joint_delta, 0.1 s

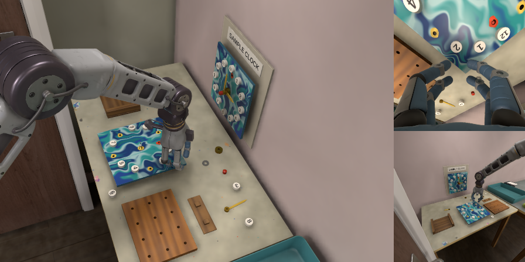R joints -21 43 88 -5 45 -25, 909 214 867, 9 -3 -100, 67 75 4, 29, tips 18 -23 146, 18 22 146, -18 22 146, -18 -22 147. Torso joints 371. Base. Camera 630 -412 1723, 32 60 -73, 91 -40 7

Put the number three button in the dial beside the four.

R530529441512548662499t500500500i500500500m500500500r500500500
